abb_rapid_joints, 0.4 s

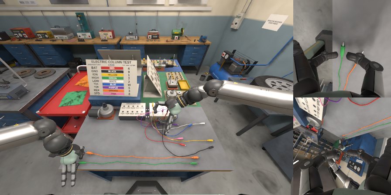R joints 93 56 -102 116 -37 27 -61, 459 -53 227, -10 78 -62, -79 -44 -43, 22, tips 0 -21 129, 23 103 129, 0 19 131, -23 103 129. L joints 90 83 -121 128 -69 -14 -47, 283 386 26, -10 -2 -99, 99 1 -10, 18, tips 0 19 129, 23 -101 130, 0 -17 130, -23 -101 130. Torso joints 857. Base. Head 0 44. Camera 136 1 687, 72 0 -70, 0 -100 0
T_ROB_R: MoveAbsJ [92.9,56.0,-102.2,115.9,-36.6,26.9,-61.0], vmax, fine, tool0;
T_ROB_R: g_MoveTo 22.4;
T_ROB_R: Set_thumb [0.0,-20.9,129.0];
T_ROB_R: Set_index [23.0,102.6,128.9];
T_ROB_R: Set_middle [0.0,19.1,130.6];
T_ROB_R: Set_ring [-23.0,102.5,129.3];
T_ROB_L: MoveAbsJ [90.2,83.1,-121.2,128.5,-68.7,-14.3,-46.9], vmax, fine, tool0;
T_ROB_L: g_MoveTo 17.9;
T_ROB_L: Set_thumb [0.0,18.8,129.1];
T_ROB_L: Set_index [23.0,-101.5,130.3];
T_ROB_L: Set_middle [0.0,-16.9,130.4];
T_ROB_L: Set_ring [-23.0,-101.4,130.3];
Set_torso [856.8];
Set_base [0.0,0.0,0.0];
Set_head [-0.1,44.0];

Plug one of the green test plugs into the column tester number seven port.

T_ROB_R: MoveAbsJ [91.9,57.0,-102.7,118.9,-33.0,29.4,-66.8], vmax, fine, tool0;
T_ROB_R: g_MoveTo 21.9;
T_ROB_R: Set_thumb [0.0,-21.5,129.1];
T_ROB_R: Set_index [23.0,102.6,129.0];
T_ROB_R: Set_middle [0.0,19.2,130.7];
T_ROB_R: Set_ring [-23.0,102.1,129.8];
T_ROB_L: MoveAbsJ [90.0,82.9,-121.3,128.3,-68.3,-14.4,-47.1], vmax, fine, tool0;
T_ROB_L: Set_thumb [0.0,19.0,129.3];
T_ROB_L: Set_index [23.0,-103.3,129.2];
T_ROB_L: Set_middle [0.0,-17.2,130.5];
T_ROB_L: Set_ring [-23.0,-102.7,129.3];
Set_torso [858.7];
Set_base [-0.1,0.1,0.0];
Set_head [-0.2,44.0];
